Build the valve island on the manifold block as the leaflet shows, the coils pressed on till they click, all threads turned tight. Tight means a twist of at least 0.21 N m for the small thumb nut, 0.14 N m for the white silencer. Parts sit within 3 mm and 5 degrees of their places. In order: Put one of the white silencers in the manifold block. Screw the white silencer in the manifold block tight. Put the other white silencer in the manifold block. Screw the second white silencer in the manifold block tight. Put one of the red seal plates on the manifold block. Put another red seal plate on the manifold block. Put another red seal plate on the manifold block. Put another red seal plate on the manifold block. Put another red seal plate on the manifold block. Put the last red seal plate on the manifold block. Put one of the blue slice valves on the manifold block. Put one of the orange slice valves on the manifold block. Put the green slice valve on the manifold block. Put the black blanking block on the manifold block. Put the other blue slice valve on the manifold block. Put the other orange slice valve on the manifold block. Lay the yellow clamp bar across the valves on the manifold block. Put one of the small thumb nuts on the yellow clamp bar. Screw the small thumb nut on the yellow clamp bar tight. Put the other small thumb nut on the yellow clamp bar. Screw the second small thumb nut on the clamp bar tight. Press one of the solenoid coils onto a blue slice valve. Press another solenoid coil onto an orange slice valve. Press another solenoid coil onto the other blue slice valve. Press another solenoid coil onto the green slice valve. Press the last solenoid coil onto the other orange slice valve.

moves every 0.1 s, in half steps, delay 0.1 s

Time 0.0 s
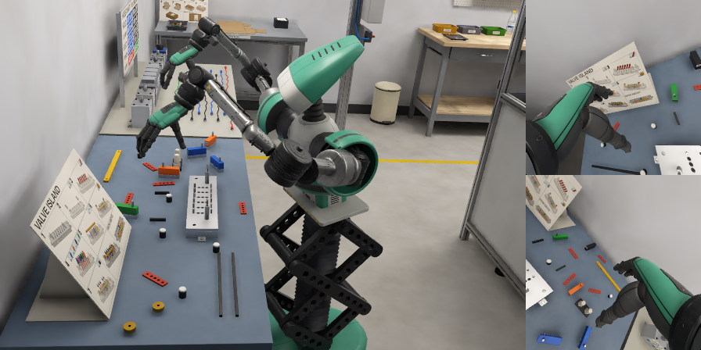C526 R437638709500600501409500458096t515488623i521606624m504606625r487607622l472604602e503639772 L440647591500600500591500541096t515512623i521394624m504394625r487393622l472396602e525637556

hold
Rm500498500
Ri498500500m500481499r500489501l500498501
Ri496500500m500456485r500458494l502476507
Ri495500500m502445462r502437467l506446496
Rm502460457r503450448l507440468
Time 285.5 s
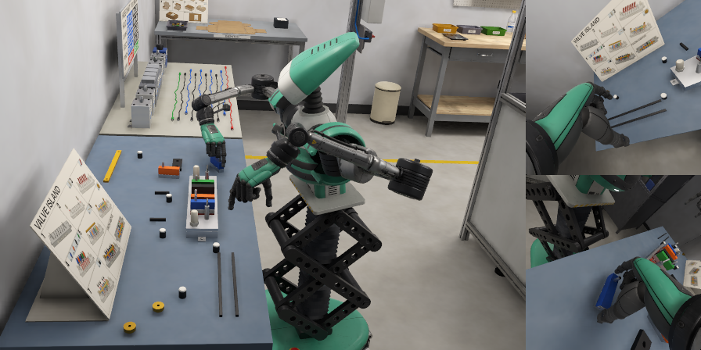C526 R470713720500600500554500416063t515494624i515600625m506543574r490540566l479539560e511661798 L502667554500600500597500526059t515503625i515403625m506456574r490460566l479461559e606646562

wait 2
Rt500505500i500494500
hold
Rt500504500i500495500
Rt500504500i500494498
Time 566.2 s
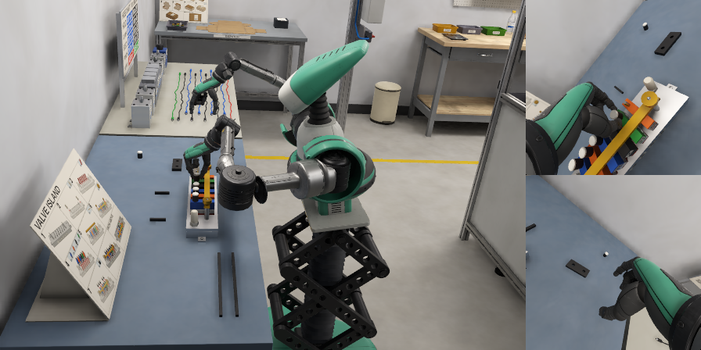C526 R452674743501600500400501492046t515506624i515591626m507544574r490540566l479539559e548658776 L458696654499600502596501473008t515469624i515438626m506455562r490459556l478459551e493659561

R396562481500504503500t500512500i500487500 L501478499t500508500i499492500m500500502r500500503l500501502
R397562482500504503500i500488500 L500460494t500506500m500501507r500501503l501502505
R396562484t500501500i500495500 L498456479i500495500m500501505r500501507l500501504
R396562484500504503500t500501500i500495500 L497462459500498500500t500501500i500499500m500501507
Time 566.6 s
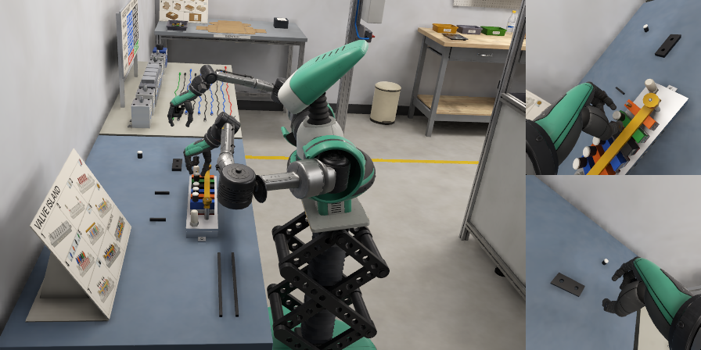C526 R430688740501600500400501494024t515521624i515576625m507544574r490540566l479539559e531657773 L458693653500600502596501473017t515475624i515431626m506455565r490459558l478460553e493658561

R396562481t500499500i500498500e415502463 L497470427500494500500m500500505r500501503l500500502
R397560482500504503500t500505499i500493499m500500499r500500499l500500499e417502457 L497476400500490500500m500500505r500500502
R407550483t499500500i500499500m500500501r499500500l500499500 L497478384500490500500r500500502
R421548485501504501500t500505499i500495499m499500500r500500499 L501478380499490499500m500500502l500500502e573496417
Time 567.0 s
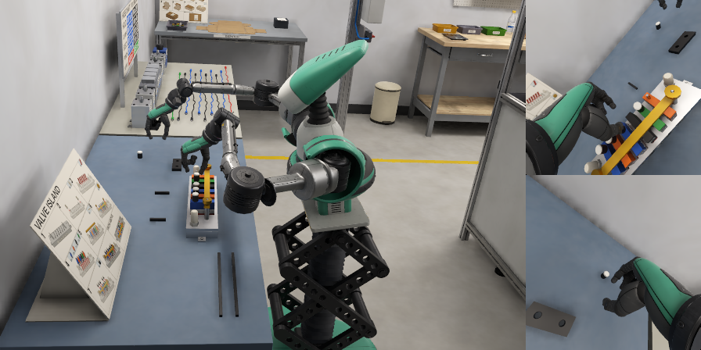C526 R408701736501600499400501496021t515522624i515571625m507544573r490540566l478539559e513658766 L457686639499600502597501477018t515476624i515430626m506456572r490460564l478460557e499656550

R440536492t500499501i500501501m499500501r500500501 L506476378499490499500r500500502e583494421
R459526495t500503500i500497500r500501500l501500500 L511476378499490499500e589496429
R480514498t500498501i500502501 L517478377499490499500l501500501
R493504499t500499500i500501500 L521478379499488499500l501501501
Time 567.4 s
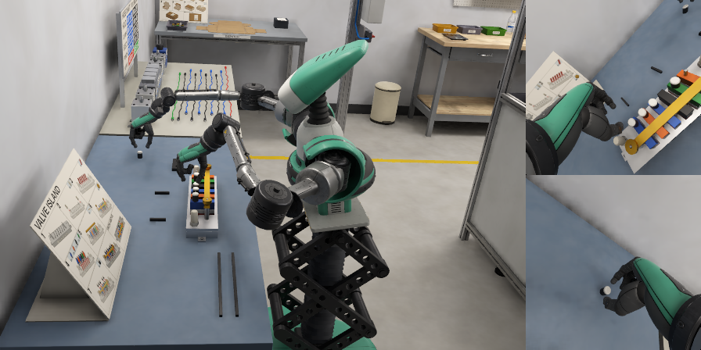C526 R395710734501600500400501497018t515524624i515569625m506543574r490540566l478539559e501660757 L458681613499600501599501484018t515476624i515430626m506457574r490460566l478460558e516656533

L523478380499488499500
L527478381499490499500
L531478382499490499500
L536478384500488500500
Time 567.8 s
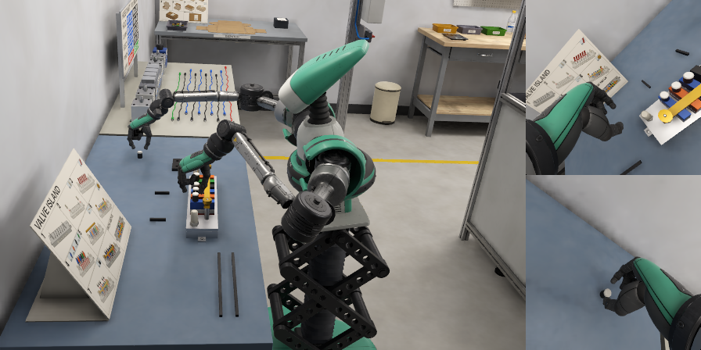C526 R394710734501600500400501498019t515523624i516570626m506544574r490541566l479539559e501660757 L462677588499600501600501492018t515476624i515430626m506457574r490460566l479461559e538656522

L538478384500488500500
L543478385499490499500
L548478387499490499500e596500504
L551478390499490499500e588504510
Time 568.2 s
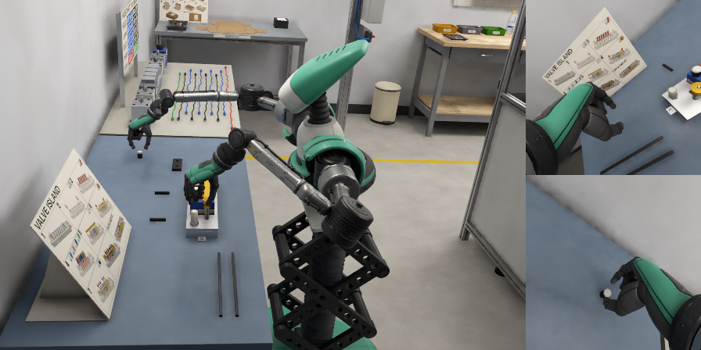C526 R394710734501600500400501498019t515523624i516570625m506544574r490541566l479539559e501660757 L470672563499600500600501500018t515476624i515430626m506457574r490460566l479461559e561655519

L549480401500490500500e571508514
L544482416500492500500
L534488436500494497500
L523490456500496497500
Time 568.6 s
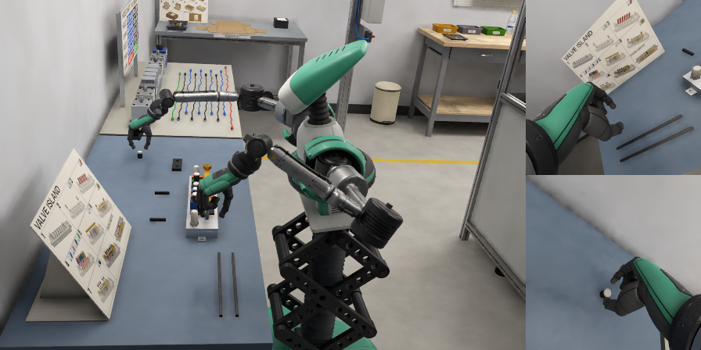C526 R394710734501600500400501498019t515523624i516570625m506544574r490541566l479539559e501660757 L480668542499600500600501507018t515476624i515430626m506457574r490460566l479461559e578657521

L512496478
L505498491
hold
hold
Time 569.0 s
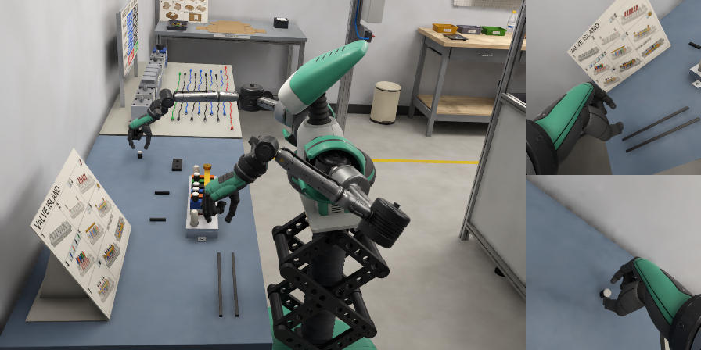C526 R394710734500600500400500498019t515523624i516570625m506544574r490541566l479539559e501660757 L483667536500600501600500508018t515476624i515430626m506457574r490460566l479461559e582657522

hold
R502506504
R500514508500502503500
R502522507
R501526501
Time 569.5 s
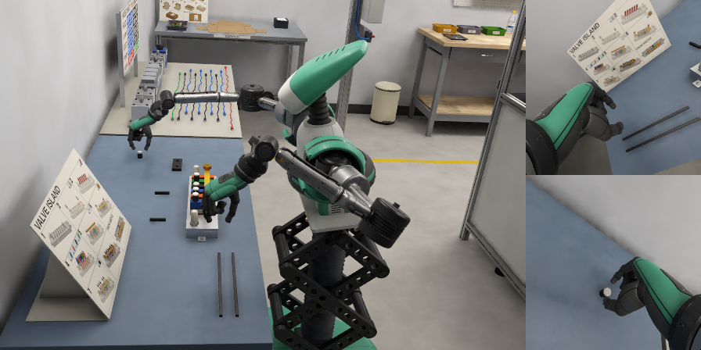C526 R394712735499600500400499499019t515523624i516570625m506544574r490541566l479539559e501661757 L483667536500600500600500508018t515476624i515430626m506457574r490460566l479461559e582657522

R500522500
R500516500
R500510500
hold
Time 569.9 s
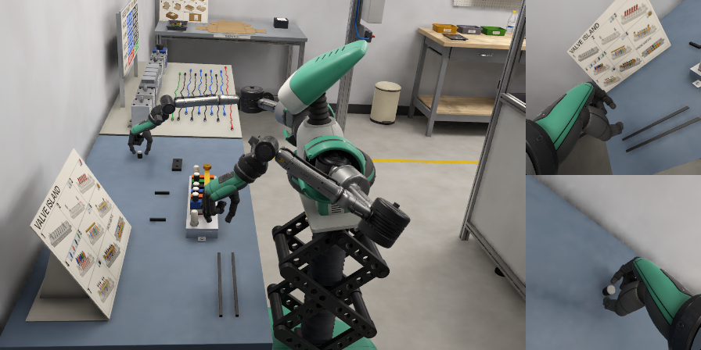C526 R394717735499600500400499498019t515523624i516570625m506544574r490541566l479539559e501662757 L483667536500600500600500508018t515476624i515430626m506457574r490460566l479461559e582657522

hold
hold
R503498497
R504498496
hold
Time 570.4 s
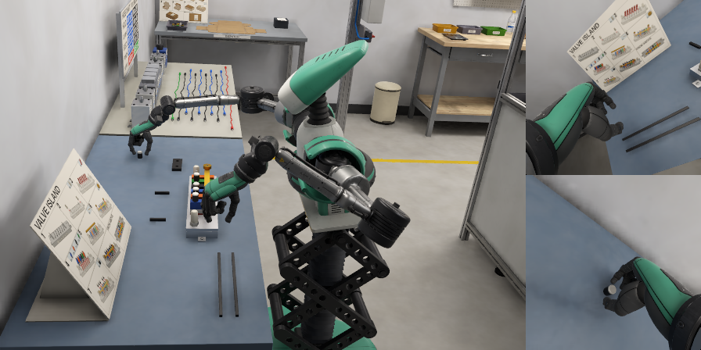C526 R395717735499600500400499498019t515523624i516570625m506544574r490541566l479539559e501662757 L483667536500600500600500508018t515476624i515430626m506457574r490460566l479461559e582657522

R501500499
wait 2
Rt500503500i499497500
Rt500505500i499495500
Ri500495500
Rt500504500i500494500
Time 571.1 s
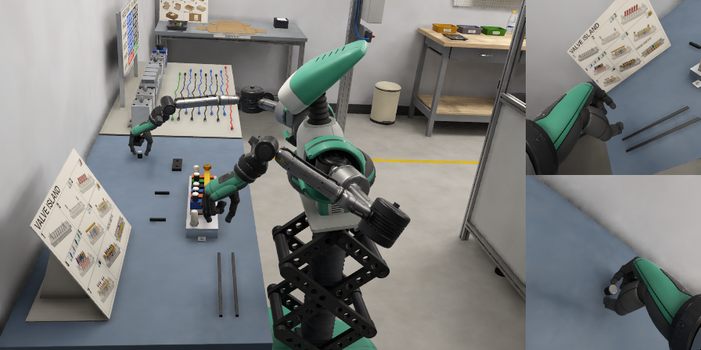C526 R395717734499600500400499498016t515526624i515568626m506544574r490541566l479539559e502662758 L483667536500600500600500508018t515476624i515430626m506457574r490460566l479461559e582657522

Rt500504500i501494500
Rt500504500i500494500
Rt500504500i501494500
Rt500499500i500498500
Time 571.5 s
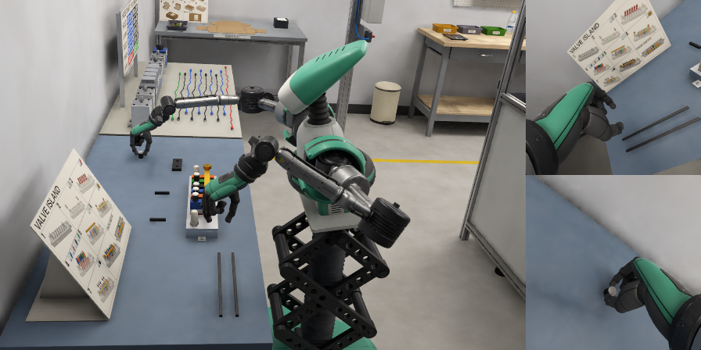C526 R395717734499600500400499498008t515530624i516562626m506544574r490541566l479539559e502662758 L483667536500600500600500508018t515476624i515430626m506457574r490460566l479461559e582657522

Rt500508498i501491497m500500499r500500499l500500499
Rt501514495i502486494m501500497r500500497l500500497
R500496500t502517495i503485494l501500497
R500482500t502518494i503485494m500500497r500500497
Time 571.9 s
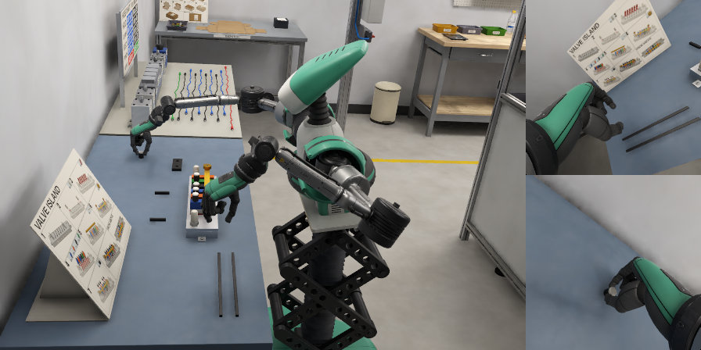C526 R395717734499600500400499498005t515531624i516558625m506544573r490541565l479539558e502662758 L483667536500600500600500508018t515476624i515430626m506457574r490460566l479461559e582657522

R500468500i502484494m500500497r500500497l501501497
R500464500m500500497
R500468500t503517495i502483494m500500497r500500497l500500498
R500480500m500500497r500501497l500500498
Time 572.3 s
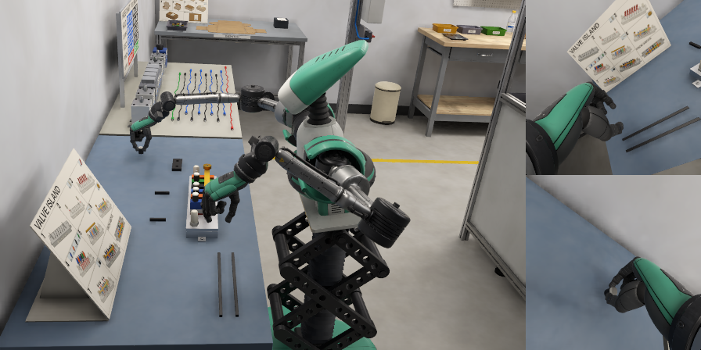C526 R395712734499600500400499498003t514533624i516558625m507544569r490540561l479540554e502661758 L483667536500600500600500508018t515476624i515430626m506457574r490460566l479461559e582657522

Rt503517494m500500497
hold
Rm500500497r500501498l500501499
R504498498
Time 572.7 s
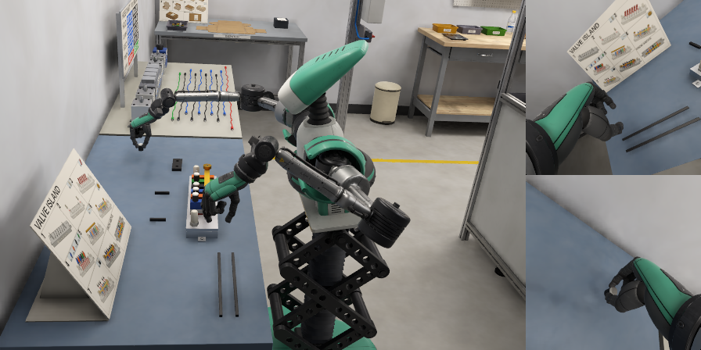C526 R395709734499600500400499499003t515533624i516558625m507544566r490541558l479540553e502660758 L483667536500600500600500508018t515476624i515430626m506457574r490460566l479461559e582657522

R513494485500498500500
R528490469500494500500i503483493m500501499r499501499l500501499
R546484447500490500500
R559478432500488500500t503518494i503481492e525488520
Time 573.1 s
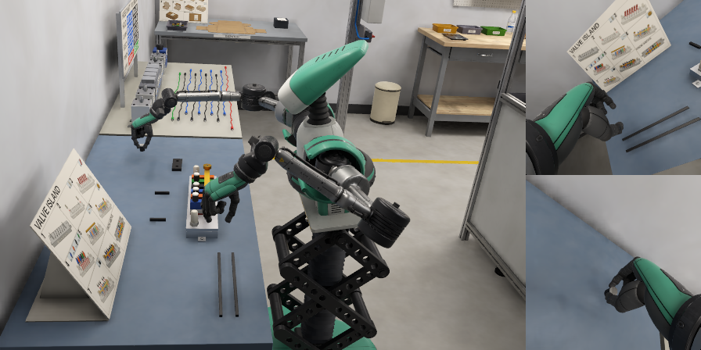C526 R397708731499600500400499497003t515533624i516558625m507544563r490542557l478541551e503660759 L483667536500600500600500508018t515476624i515430626m506457574r490460566l479461559e582657522

R569474422500488500500t504521492i504479491e528486520
R574474416499486499500t504524491i504477490e525488517
R575474414499484499500t505526489i505475488
R575476414500486497500
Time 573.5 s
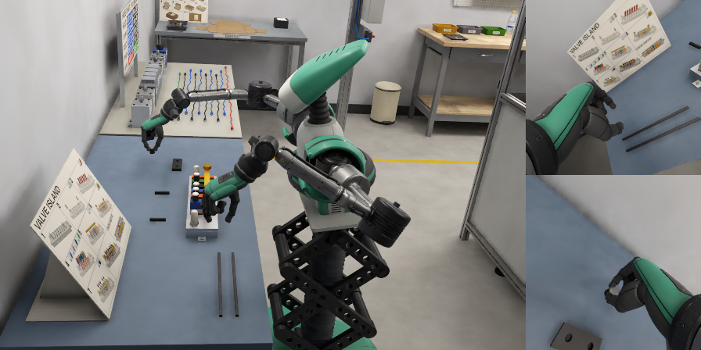C526 R411703715498600500401498488003t515533624i517558625m507545563r490543556l478542551e509658763 L483667536500600500600500508018t515476624i515430626m506457574r490460566l479461559e582656522

R574474413500486497500
R575474412499484499500t505525490 L500498500
R575472412500484500500
R574472413500486500500
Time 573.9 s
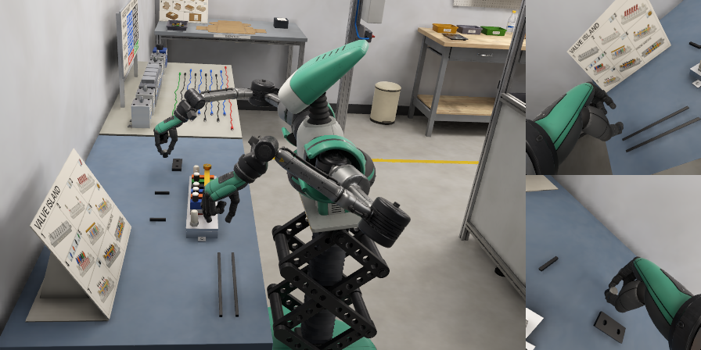C526 R426698697498600499403498477002t515534623i516558625m507545563r490543556l478542551e511657764 L483667536500600500600500508018t515476624i515430626m506457574r490460566l479461559e582657522

R574472413499486499500e481484485
R574474413499484499500e478480483
R572474414499484499500
R570474420499486499500
